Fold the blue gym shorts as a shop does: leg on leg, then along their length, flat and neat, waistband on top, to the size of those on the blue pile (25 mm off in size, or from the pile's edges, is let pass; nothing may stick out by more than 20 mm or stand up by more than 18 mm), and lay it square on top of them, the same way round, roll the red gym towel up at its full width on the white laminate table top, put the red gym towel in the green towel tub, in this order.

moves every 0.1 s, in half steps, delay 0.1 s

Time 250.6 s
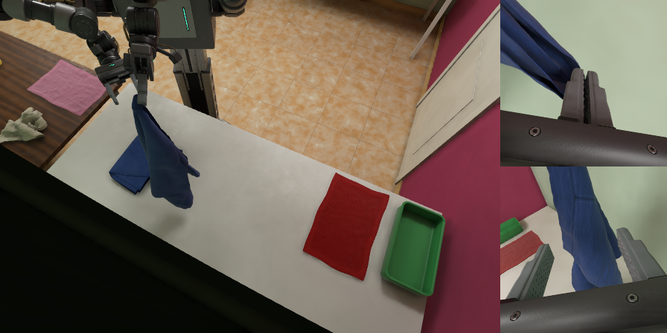C563 R399676402547526416413500451070e313619446 L429637364501538407526410464003e483601453

L500500504508492510500
L500500506509492512500
L500500506509490512500e485494506
L502502506511490513500e481488512
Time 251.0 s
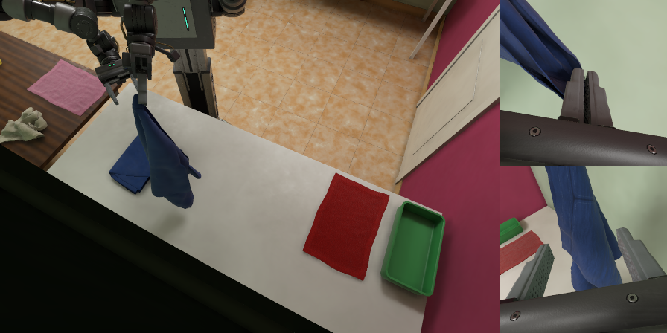C563 R399676402547526416413500451070e313619446 L429637365504543410535415461003e481601453

L502502506511488513500e478486515
L501500508512488515500
L501500508513486516500
L503502507515486516500e483494507
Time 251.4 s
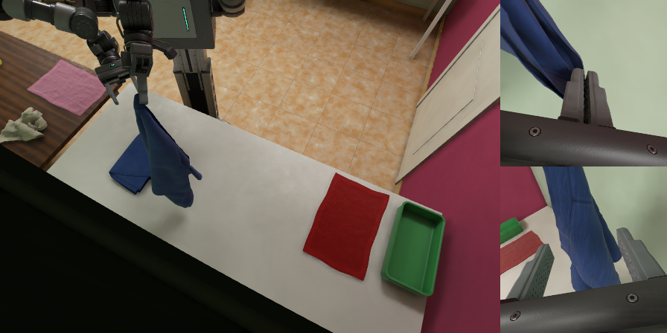C563 R398676402547526416413500451070e313619446 L430638366507551414546422457003e477599455

L503504507515486516500e480488514
L503502507513486516500e479486517
L501500508514486518500e480490514
L502502510515486518500e483494507
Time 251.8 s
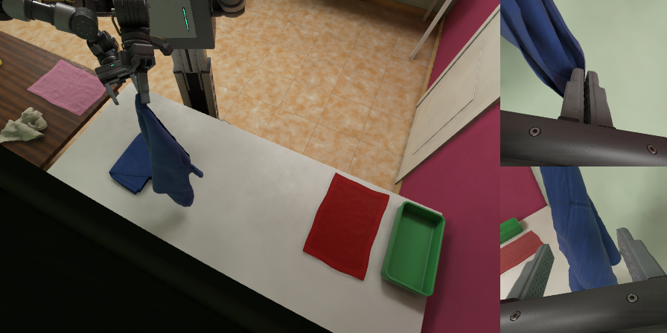C563 R399676402547526416413500451070e313619446 L430639367508560421559433455003e473597458

L504502509515486518500e482494505
L503502507515486516500e483496507
L502502506515486516500e484500504
L503502507515486518500
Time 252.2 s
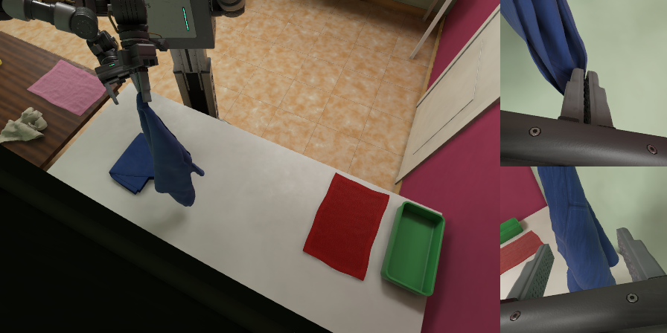C563 R399676402547526416413500451070e313619446 L430640369508570429570445455003e469597459

L503502507514486518500
L501502508513486516500e487504499
L501502508514486514500e482500505
L503502507514488514500e484500502
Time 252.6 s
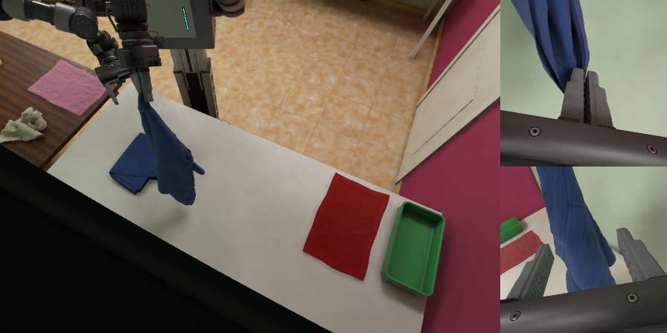C563 R399676402547526416413500451070e313619446 L431641370506578437581459457003e467597458

L502500506512488515500
L500502506510488513500
L502502506509490512500
L502502506511490511500
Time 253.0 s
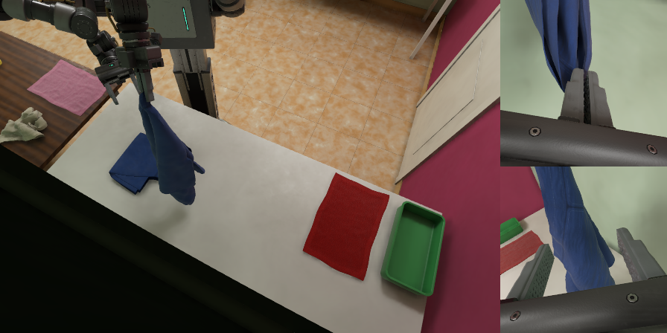C563 R398676402547526416413500451070e313619446 L431641371504583444587470461003e465599458

L502500506509492512500e492500501
L501500504508492510500
L500498504
hold
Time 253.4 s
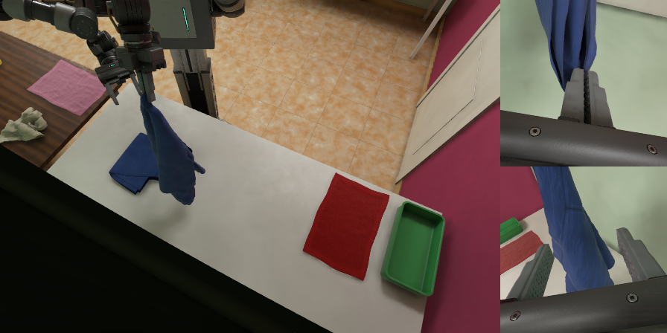C563 R399676402547526416413500451070e313619446 L432642371501587450591479465003e463599458

L501498502
hold
hold
hold
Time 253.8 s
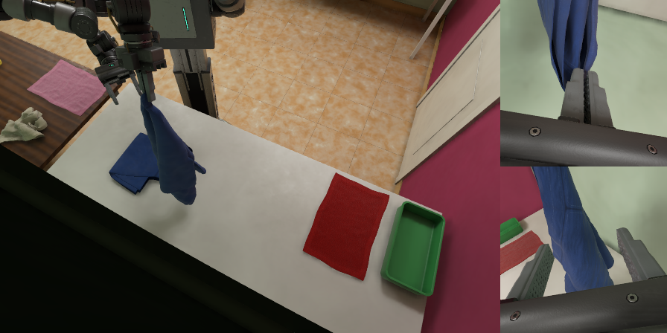C563 R399676402547526416413500451070e313619446 L432642372501587450591479465003e463599458

hold
hold
hold
hold
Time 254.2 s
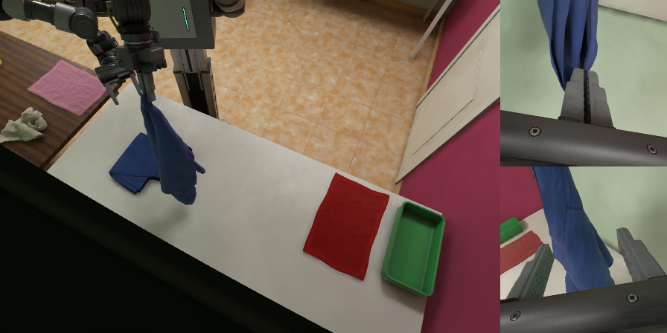C563 R399676402547526416413500451070e313619446 L432642372501587450591479465003e463599458

hold
hold
hold
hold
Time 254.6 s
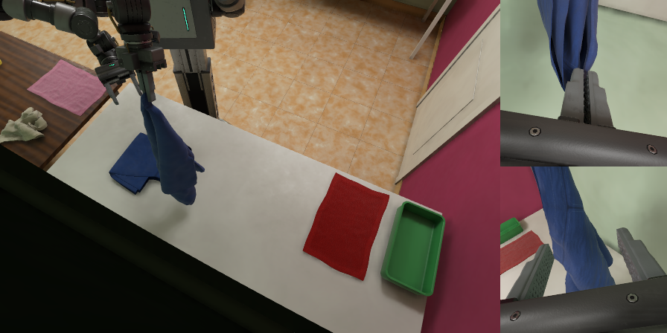C563 R399676402547526416413500451070e313619446 L432642372501587450591479465003e463599458

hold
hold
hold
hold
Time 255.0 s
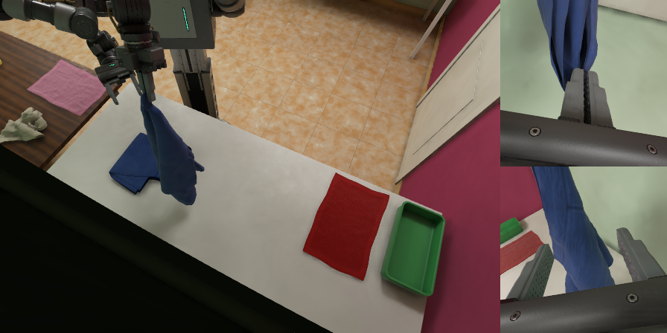C563 R399676402547526416413500451070e313619446 L432642372501587450591479465003e463599458

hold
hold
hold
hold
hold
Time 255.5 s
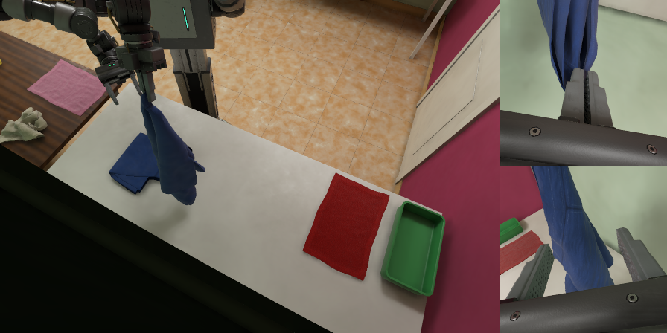C563 R399676402547526416413500451070e313619446 L432642372501587450591479465003e463599458

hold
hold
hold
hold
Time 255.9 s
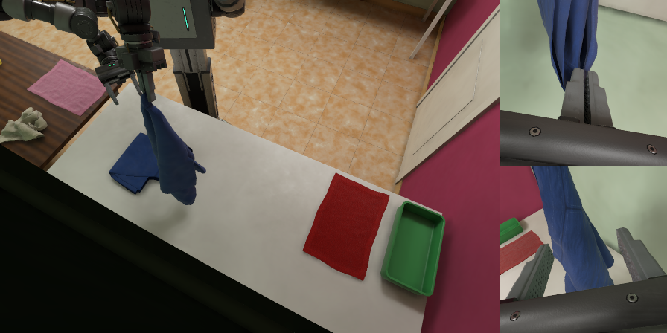C563 R399676402547526416413500451070e313619446 L432642372501587450591479465003e463599458

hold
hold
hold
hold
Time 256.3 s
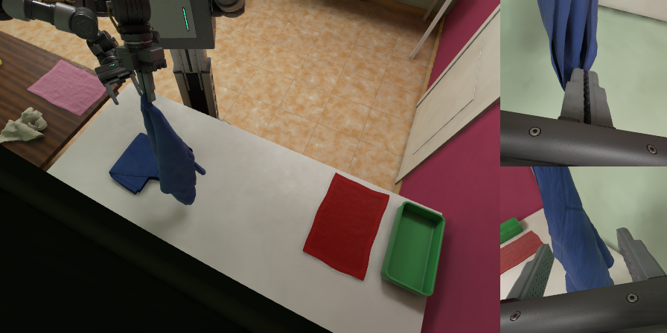C563 R399676402547526416413500451070e313619446 L432642372501587450591479465003e463599458

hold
R501502502499496498500 L503498507499514498500
R497504499499490498500 L505500513499528496500
R495504498500488500500 L507500517499532496500
R492502497500486500500 L505500518502530499500
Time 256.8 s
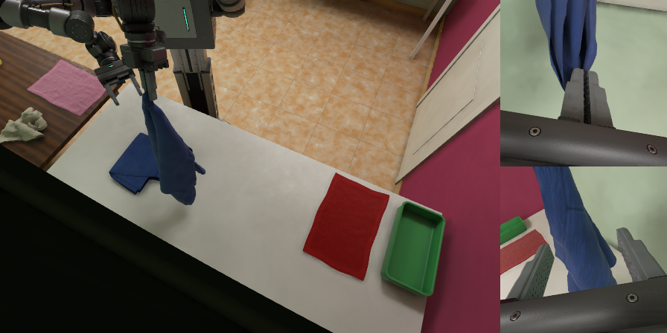C563 R398676402550526418415500448070e307626445 L432642373497586450586477454003e468598458

R496500500499484498500 L505500519502528499500
R495500498499484498503 L508500521501528502500e553488509
R497500497498482501500 L508500521501528502500e551490510
R497500497498482501500 L509500522500528500500e548494507
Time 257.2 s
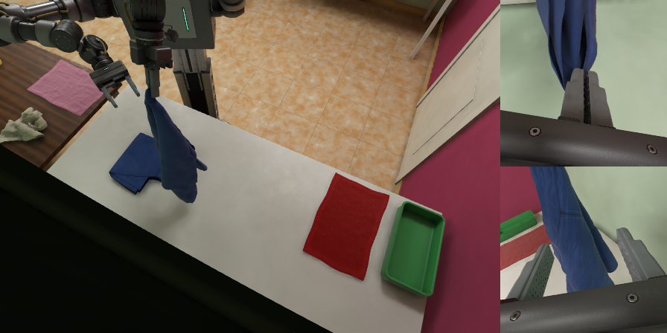C563 R397677401559526423420500439070e293643448 L433643376487587452575477438003e479596459

R495502498499482498500 L508500521500530500500e546498503
R495502498499482498500 L508502521500530500500e545498504
R494504496499480498500 L508502521503530501500
R494502496499480498500 L506502521502530499500
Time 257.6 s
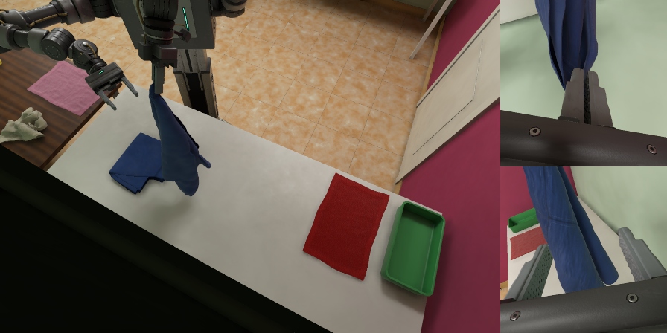C563 R396677400568525431429500430073e285653452 L435643381478587456560477424003e489595461

R495502498497480499500 L506500521500532500500
R495500498498480501503 L507500523500532500500
R497502497500478500500 L507500523501532502500
R497502497499478498500 L507502523502532499500
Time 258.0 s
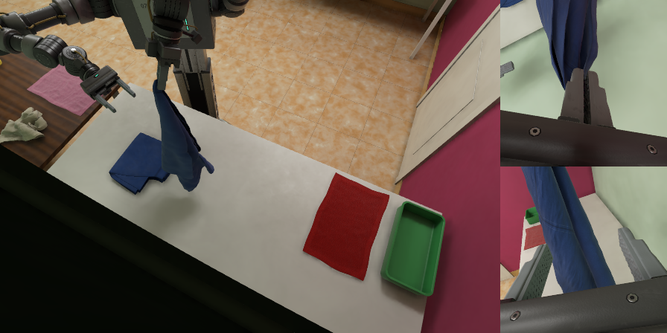C563 R395678399578524443441500419076e279659457 L436644385468587463540477411003e498596462

R497504497499478498500 L506502521502534499500
R497504497500478500500 L504502522500534500500
R497504497500478500500 L502502523500534500500
R497504499500478500500 L503502525500534500500
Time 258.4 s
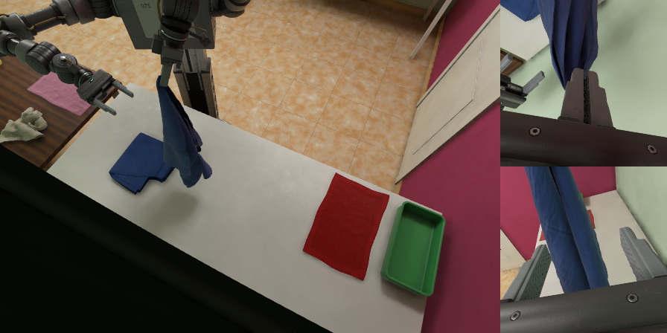C563 R394679399587524456455500411076e278662458 L437645390461588472517477404003e503597462

R499502498500478500500 L505500524502534499500
R499502498499478498503 L503500525502534499500
R501502497499476498500 L502502523502534499500
R499504498500476500500 L500502523500534500500
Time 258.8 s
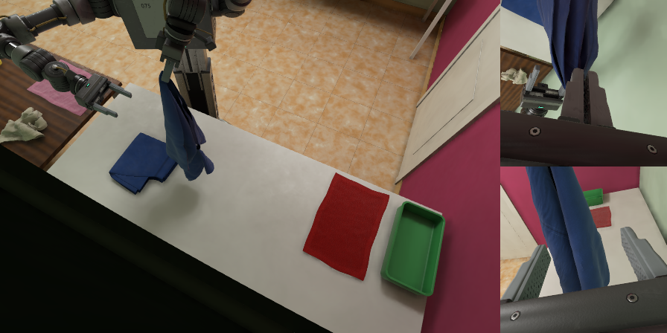C563 R394679398592523468468500405079e278663458 L438645394456588481497478403003e504597462

R502504499500478500500 L500502522500536500500
R504504500500478500500 L500500523500534500500e496494506
R504502500499478498500 L500500523500534500500e494492507
R504502499500478500500 L499500524500534500500
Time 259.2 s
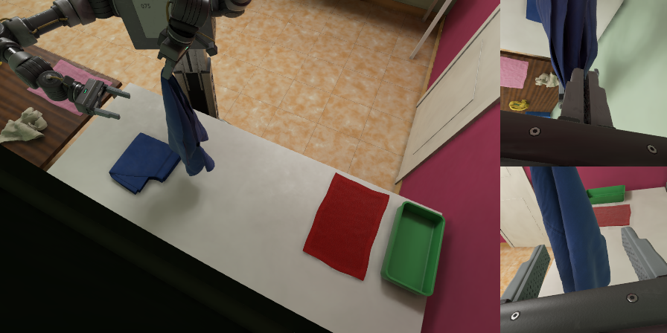C563 R395680398596523484484500401079e281663455 L438646398454588493473478406003e505597462

R504504500500478500500 L499502524500534500500
R504504500500478500503 L498502522501534497500
R506504500500476500500 L496502523501534497500
R506502500499478498500 L496502523500534500500
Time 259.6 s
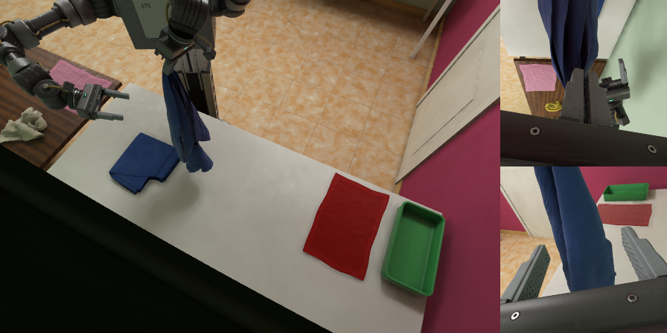C563 R396681398597523502502500400082e286663450 L437646403454589505448479417003e502596463

R507502502499478498500 L496502523500534500500
R508504503500478500500 L496502523500532500500
R510502503500478500500 L494500524500532500500
R509502501500480500500 L495502521500532500500
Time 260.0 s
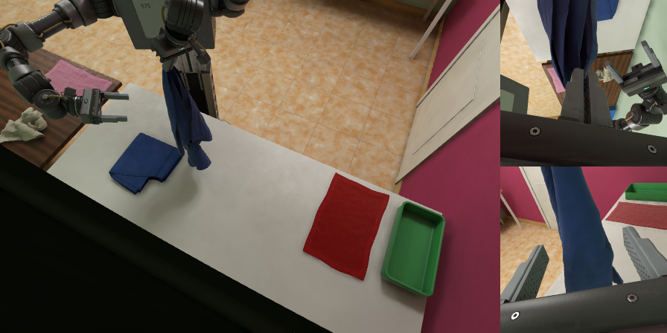C563 R397681398596522517517499402082e292663445 L436647408457589515431478431003e499595463

R509504501502480499500 L495502521499532498500
R508504503500480500500 L493502520499532498500
R508502503500482500500 L493500520500530500500
R510500503500482500503 L493500520502530499500
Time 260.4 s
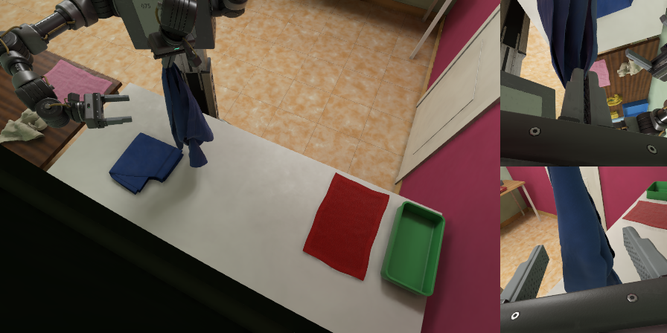C563 R398682398593522529529500404082e297662441 L435648411462589523418479447003e495594463

R510502503500482500500 L495500521500530500500
R510502503499482498500 L495502519499530498500
R507502502500484500500 L495502519500528500500
R508502503500484500500 L493500520500528500500
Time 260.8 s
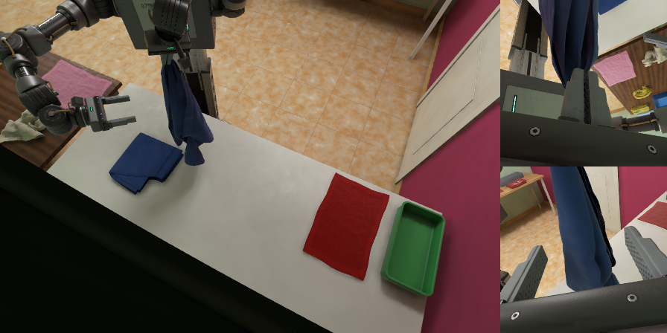C563 R400682398589521540541500409085e303661437 L434648415468590530409479465003e490592464

R508500503500484500500 L494500517500526500500
R508502503500486500500 L494500517499526498500
R507502502500488500500 L494502517499524498500
R507502502500488500500 L494500517500522500500
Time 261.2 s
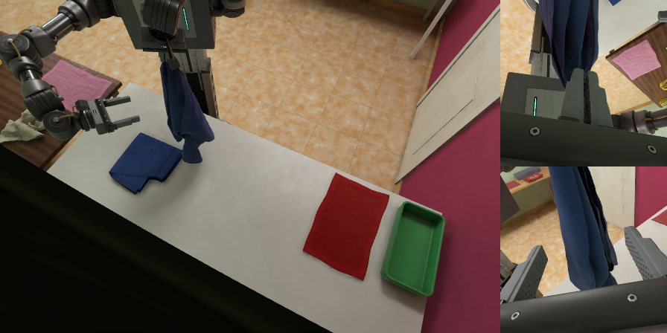C563 R402683398584521550551500414085e311659433 L433649419475590536403479485003e485591465

L495500510500514500500
hold
hold
hold
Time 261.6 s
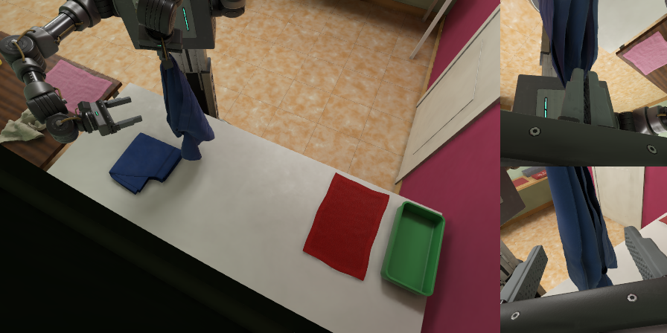C563 R402683399582521553554500416085e314659432 L432649420477590537403479491003e483591465

hold
L501498502
hold
hold
